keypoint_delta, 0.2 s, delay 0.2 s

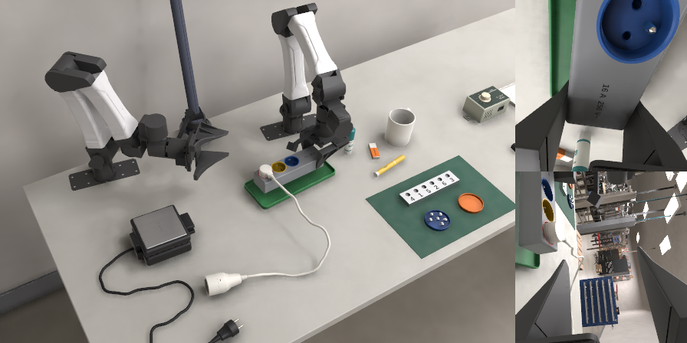R -72 1125 1186, 99 -1 -16, 0 -100 4, 75. L 176 1242 1247, 3 100 2, -56 0 83, 58. Camera 1288, 1 72 69, 100 -2 0

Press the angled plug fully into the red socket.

R500500500 L503520497503499493493500511
